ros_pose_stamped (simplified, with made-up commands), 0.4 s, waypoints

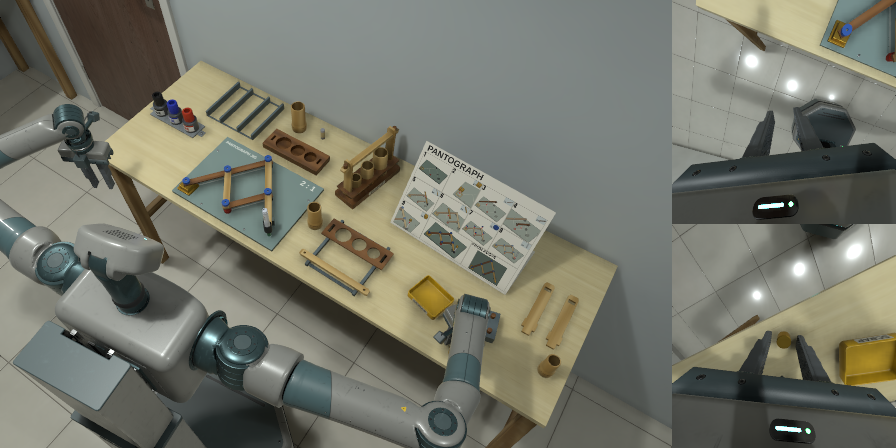R 442 -647 20, 0 0 -100, 66 75 0, 46. L 390 461 204, 0 1 -100, 35 -94 -1, 36. Base. Camera -230 -610 1534, 50 24 -83, 44 -90 0
right_pose: {position: {x: 0.4419, y: -0.6466, z: 0.0197}, orientation: {x: 0.356, y: 0.935, z: 0.001, w: 0.001}}
right_gripper: {position: 0.0457}
left_pose: {position: {x: 0.3895, y: 0.4614, z: 0.2035}, orientation: {x: -0.984, y: -0.179, z: 0.000, w: 0.003}}
left_gripper: {position: 0.0362}
base: {forward: 0.0000, left: 0.0000, turn_left: 0.000}

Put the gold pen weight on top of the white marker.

right_pose: {position: {x: 0.4418, y: -0.6466, z: 0.0197}, orientation: {x: 0.356, y: 0.935, z: 0.001, w: -0.002}}
right_gripper: {position: 0.0002}
left_pose: {position: {x: 0.3897, y: 0.4623, z: 0.2031}, orientation: {x: -0.984, y: -0.178, z: -0.001, w: 0.004}}
base: {forward: 0.0001, left: -0.0003, turn_left: 0.000}
